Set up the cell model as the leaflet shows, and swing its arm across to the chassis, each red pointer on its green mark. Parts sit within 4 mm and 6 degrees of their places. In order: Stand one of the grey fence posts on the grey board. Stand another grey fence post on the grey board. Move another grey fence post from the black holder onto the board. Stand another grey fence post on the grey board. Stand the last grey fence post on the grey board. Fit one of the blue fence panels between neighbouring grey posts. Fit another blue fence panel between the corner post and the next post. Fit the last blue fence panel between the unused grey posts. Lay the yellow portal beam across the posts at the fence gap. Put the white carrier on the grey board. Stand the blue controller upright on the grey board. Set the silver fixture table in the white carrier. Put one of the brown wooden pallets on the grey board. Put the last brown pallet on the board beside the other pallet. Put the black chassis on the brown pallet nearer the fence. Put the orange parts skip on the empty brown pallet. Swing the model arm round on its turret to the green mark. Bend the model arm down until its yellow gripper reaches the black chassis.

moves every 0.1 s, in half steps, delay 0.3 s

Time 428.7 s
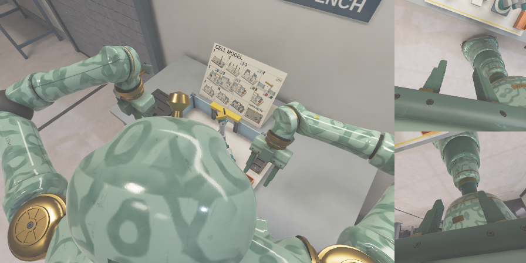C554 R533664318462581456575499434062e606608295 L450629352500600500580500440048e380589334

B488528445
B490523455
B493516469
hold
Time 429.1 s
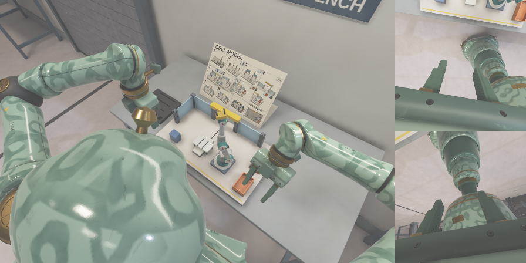C554 R529664307456582463563499422062e599608273 L453629353501600500569500428048e382589347

hold
hold
hold
hold
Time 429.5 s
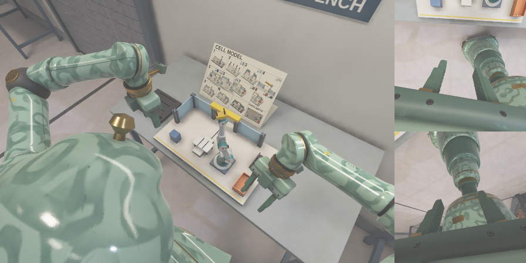C554 R527664302453582466557499418062e593608260 L455629354501600500563500423048e384589355

hold
hold
R500506497504498499500
R493540491527492499500
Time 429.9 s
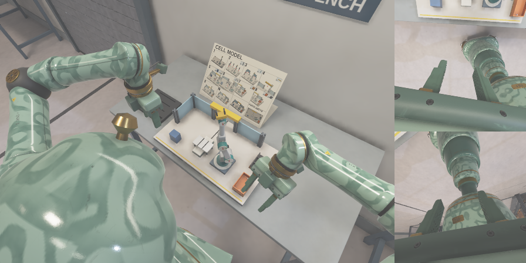C554 R527664302453582466557499418062e593608260 L455629354501600500563500423048e384589355

R485574481551484501500
R480586475564480504500
R479586476565480505500
R478582479565482508500
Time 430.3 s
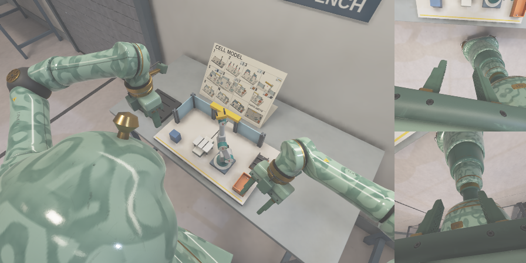C554 R527670301455586476561510421062e594610258 L455629354501600500563500423048e384589355

R477578480564482511500
R480566480554484511500
R484550482545486508500
R491528489526492505500
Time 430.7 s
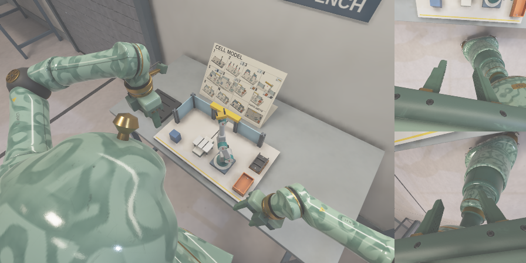C554 R522689296451586511570547446062e597619241 L455629354501600500563500423048e384589355

hold
hold
R499500498
hold
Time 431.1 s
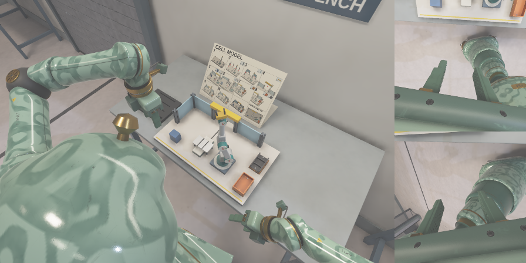C554 R519698294445578529571562466062e596625230 L455629353501600500563500423048e384589355

hold
R497498502500502503500
R489494506499504506500
R477488510500506513500e498502514
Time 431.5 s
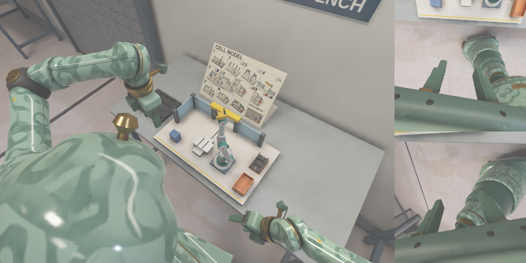C554 R519698293445578529570562466062e596625229 L455629354501600500563500423048e384589355

R465482517500508520500e499502521
R457474526498512527500e498504527
R448466530497516532500e496506531
R443458534495520536500e496506534
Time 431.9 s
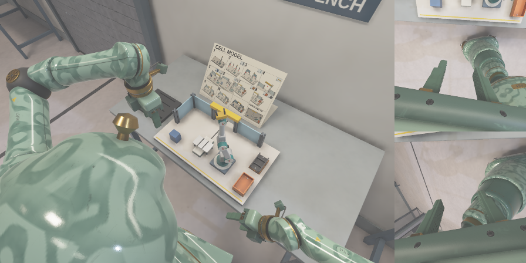C554 R516697295441575530566566464062e595625231 L455629354500600500563500423048e384589355

R439450539493522543500e494508538
R440444547490524549500e492508545
R444440551486528551500e489506551
R449436558483532553500e487504555
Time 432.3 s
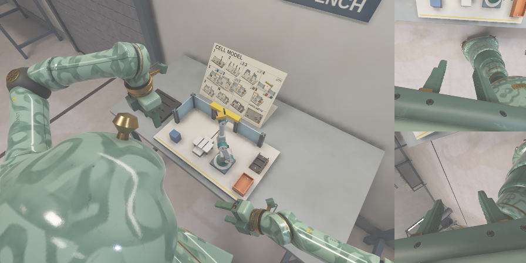C554 R503688302427558537540580454062e595627238 L455629354500600500563500423048e384589355

R457436562481534558500e484502558
R469442567479538557500e481498563
R477446568476538557500e479494564
R490454571475540555500e475492565
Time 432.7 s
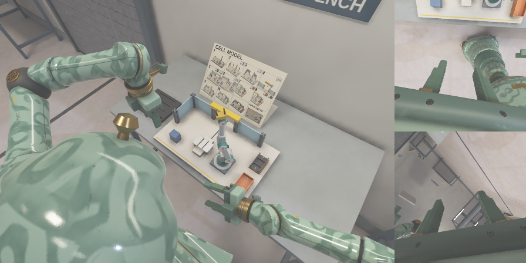C554 R491675314418531549495580440062e592628249 L455629354500600500563500423048e384589355

R502464574475542552500e472490565
R514474573477544548500e468486566
R523482568479546544500e465482565
R531490562481546538500e462478565
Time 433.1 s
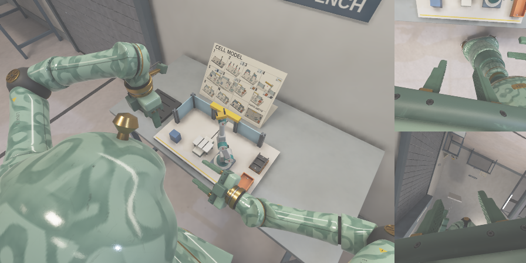C554 R487663330427508567447555435062e587627263 L455629354500600500563500423048e384589355

R537496557486546531500e458476563
R542496551492546526500e455474560
R545492541498542520500e456470554
R546488533504540515500e455470550
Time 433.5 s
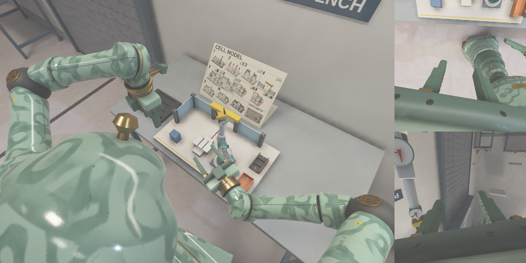C554 R492660344451500587415522452062e580622277 L455629354500600500563500423048e384589355

R542484525509538508500e453472547
R538478519512532503500e453472541
R533472513516528501500e457472536
R526468508518524497500e456476532
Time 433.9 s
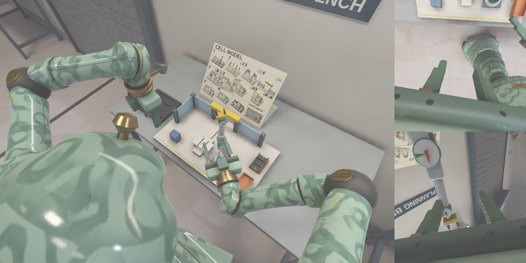C554 R501658353479495598402507480062e570616289 L455629354500600500563500423048e384589355

R518466504518518494500e460476526
R512464503518514491500e466478521
R506468501518510491500e465482520
R502472499517508492500e469484516
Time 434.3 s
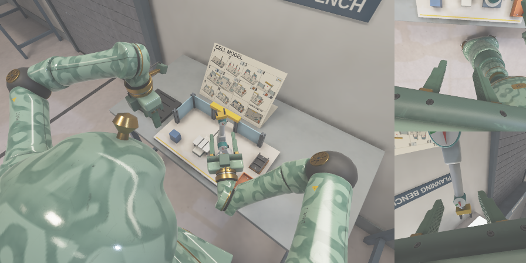C554 R507652356498484599400509499062e561609297 L455629354500600500563500423048e384589355

R499474498514504492500e476488511
R496480498509502493500e483490508
R497484500508502494500e486494505
R499490498e494498502
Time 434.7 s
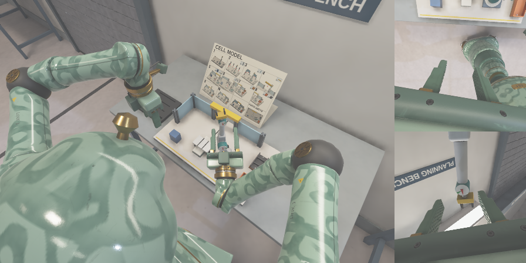C554 R508646356503471596401514507062e553604302 L455629354500600500563500423048e384589355

R499496498e494498502
hold
hold
R494492512500500503500e500498500
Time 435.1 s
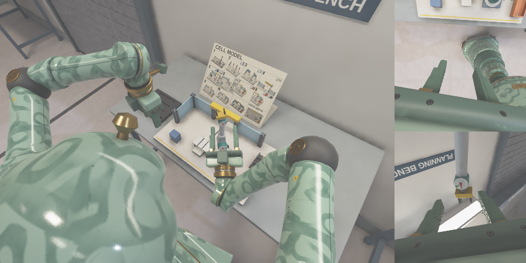C554 R508643356502467594402517509062e550602303 L455629354500600500563500423048e384589355

R490484526499498506500e498486501
R495482542e494482502
R498480550e494482502
R500486536e500490500
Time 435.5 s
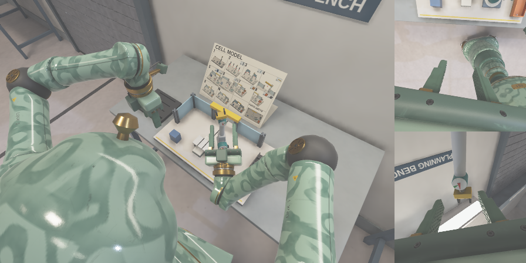C554 R507642358503467594402516509062e550602303 L455629354500600500563500423048e384589355

R502494519497500500470e506494498
R502496509e508502497
R501496504500500500500
R500498503
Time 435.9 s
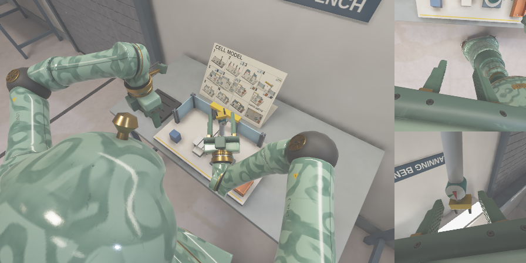C554 R506639366502467594401515508062e549599304 L455629354501600500563500423048e384589355

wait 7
R500500500
hold
hold
hold
R500500500500500500515
R500500500500500500510
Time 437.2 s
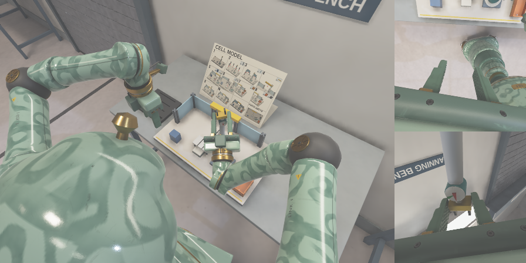C554 R507638367502468595401515508039e550599303 L455629354501600500563500423048e384589355

hold
hold
R499498498500496500500
R497496502501488502500e508494497
R497496502503482500500e515494493
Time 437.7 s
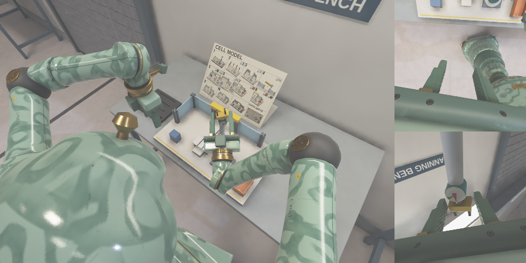C554 R507638367502468595401515508049e550599303 L455629354501600500563500423048e384589355

R497496500503478500500e517494492
R497496500503482500500e515496493
R497498500500490500500
hold
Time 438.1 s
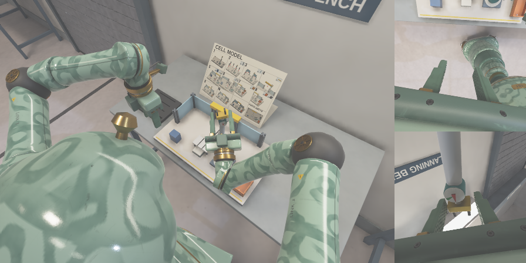C554 R506638367495467594401515500049e552598302 L455629354501600500563500423048e384589355

hold
R500500500500500500484
hold
hold
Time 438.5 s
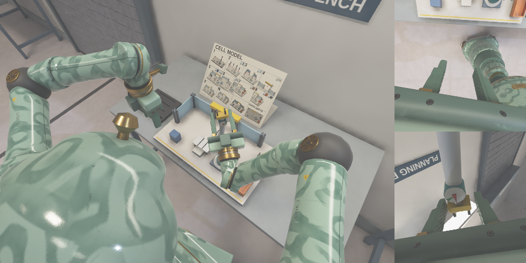C554 R506638368487466593402515491049e554597302 L455629354501600500563500423048e384589355

hold
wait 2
R502500499500506500500e508514497
R502500499500512500500e514524495
R500500500500516500500
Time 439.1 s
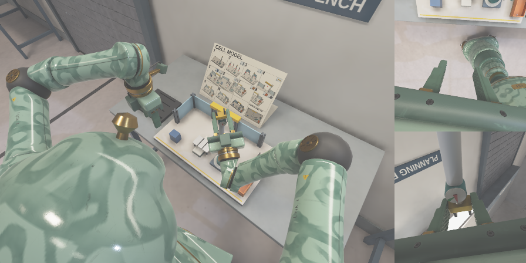C554 R506638368487466593402515491036e553597302 L455629354501600500563500423048e384589355

R500500500500520500500e506544495
R500500500500520500500
R502500499501514502500e504536495
hold
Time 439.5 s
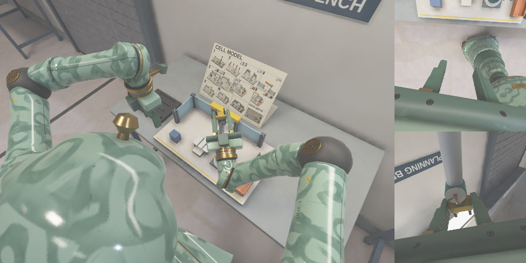C554 R506638368494466594401515499036e555601301 L455629354500600500563500423048e384589355

R500500497502502499500
hold
hold
hold
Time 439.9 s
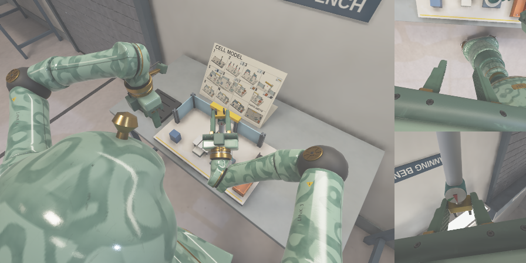C554 R506638369504466594401514509036e556607300 L455629354501600500563500423048e384589355

R512500496502502509500
R524500494503502520500
R537502492505502529500
R545502490505502536500
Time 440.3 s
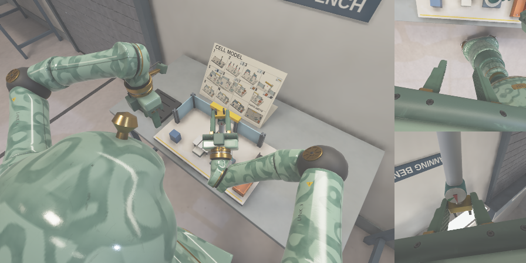C554 R506638369504466594401514509036e556607300 L455629354501600500563500423048e384589355

R548504490505502539500
R547506489506502541500
R547508489506500541500e527522476
R547508489505500542500
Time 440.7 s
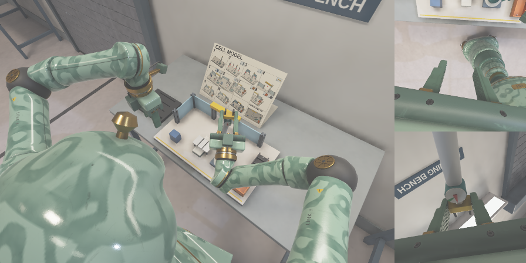C554 R515638368513466593401490510036e562612296 L455629354501600500563500423048e384589355

R545510490505500542500
R545514490505500542500
R544516491505500539500
R541518491505500539500
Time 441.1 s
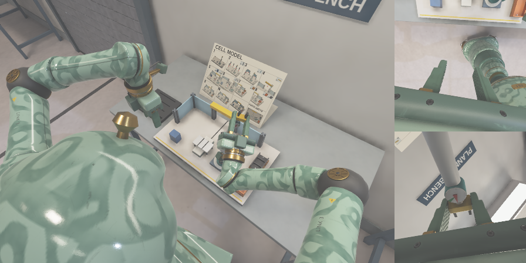C554 R525640367524469592409459509036e568617291 L455629354501600500563500423048e384589355

R541522491503500540500e519518475
R541524491505500542500e517514477
R539526492505500542500
R537526492503500540500
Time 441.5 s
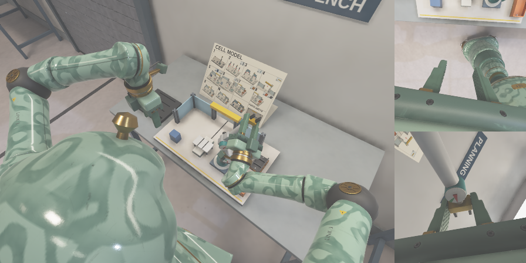C554 R535644366532474591426433507036e573623285 L455629354501600500563500423048e384589355

R535528493503500540500
R534530494503500540500
R534532494503500540500e511510479
R531536494503502540500e511508481
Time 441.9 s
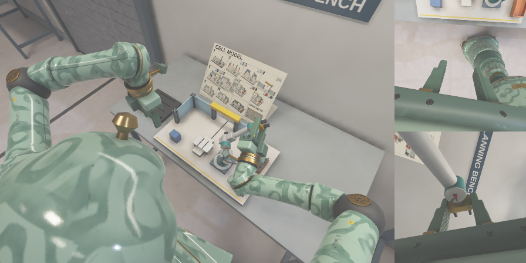C554 R543650365539482590450413505036e576627280 L455629354501600500563500423048e384589355

R526536495503502540500
R526536495502502542500
R525536496502500542500
R522538496503500540500
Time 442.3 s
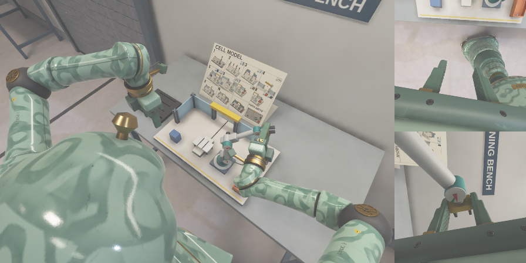C554 R550657364543492590480402501036e579629275 L455629354501600500563500423048e384589355

R518540497502500539500e506506485
R515540496501500540500e506504488
R513540497501502540500e505506486
R513542497502502542500e505508486
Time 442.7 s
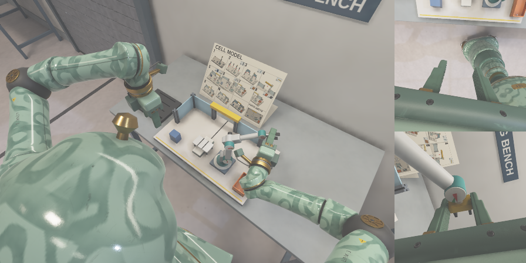C554 R554664363543501590507400498036e580633270 L455629354501600500563500423048e384589355

R510540497502500542500
R506540498501500540500
R503540498501500540500
R503540498501500540500
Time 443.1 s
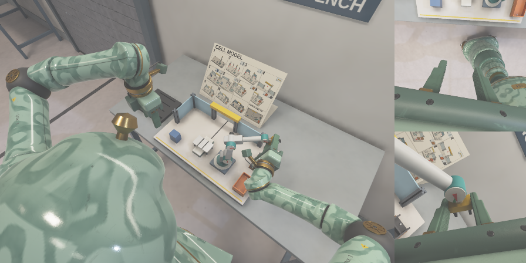C554 R557675363541513591542409494036e581635267 L455629354501600500563500423048e384589355

R500540497502500539500e503504490
R497540500502498542500
R494538499502498542500
R493538498502498539500
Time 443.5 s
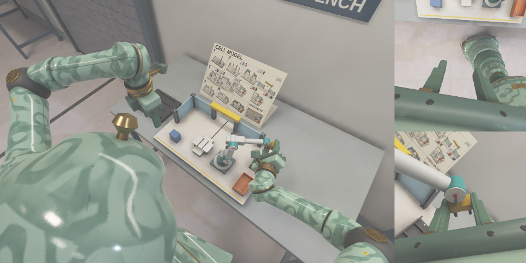C554 R558682363536521591564424492036e581638264 L455629354501600500563500423048e384589355

R489538499503498540500
R487536500502498542500e498508494
R487534500501498540500e496506495
R484534499502498542500e495510494
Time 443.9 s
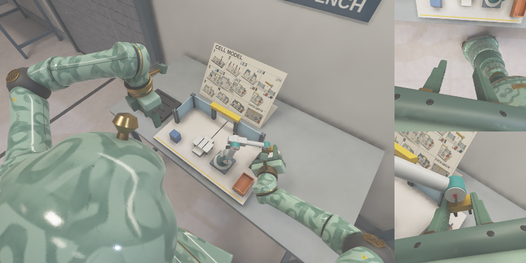C554 R557692363527528592587451490036e581640262 L455629354501600500563500423048e384589355

R482530499503498540500
R480530500502498539500
R483522501502498532500
R487516500502498522500
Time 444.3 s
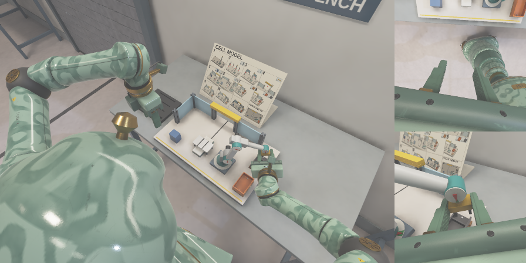C554 R554699364517532593598481489036e580643260 L455629354501600500563500423048e384589355

R493508498501498512500
hold
R499500498
hold
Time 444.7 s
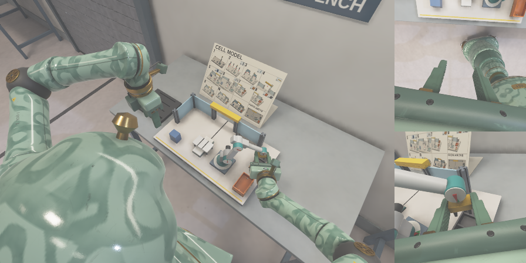C554 R552704364510533594599502489036e577647258 L455629354501600500563500423048e384589355

R499500498497498500526
hold
R500496500500498500500
hold
R499498498
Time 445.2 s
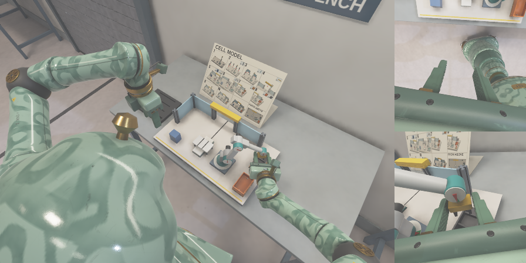C554 R551704364509534594599503489056e577647258 L455629354501600500563500423048e384589355

R497496490
R496490475
R496482455e521488468
R494478436e527484456
